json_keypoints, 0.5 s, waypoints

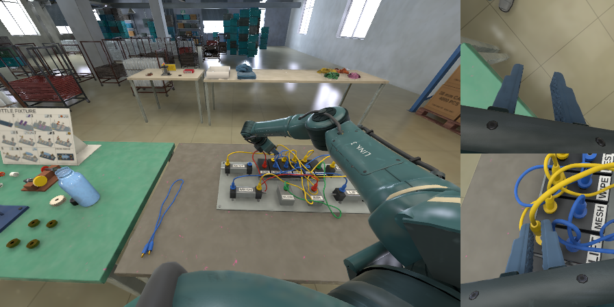R 596 -432 120, 2 -71 -71, -100 -3 0, 11. L 324 469 198, -34 -10 -94, -29 96 0, 34. Base. Head -20 39. Camera 110 -29 585, 73 -26 -63, -34 -94 0
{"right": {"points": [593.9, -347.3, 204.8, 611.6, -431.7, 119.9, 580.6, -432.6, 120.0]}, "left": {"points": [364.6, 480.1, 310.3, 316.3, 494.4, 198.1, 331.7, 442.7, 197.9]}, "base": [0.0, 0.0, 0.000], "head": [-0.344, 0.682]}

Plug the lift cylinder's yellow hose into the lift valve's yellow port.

{"right": {"points": [593.2, -347.1, 177.8, 605.4, -431.5, 92.8, 585.3, -432.1, 92.9]}, "left": {"points": [364.4, 480.1, 310.6, 316.1, 494.4, 198.3, 331.5, 442.7, 198.1]}, "base": [-0.4, 0.2, -0.001]}
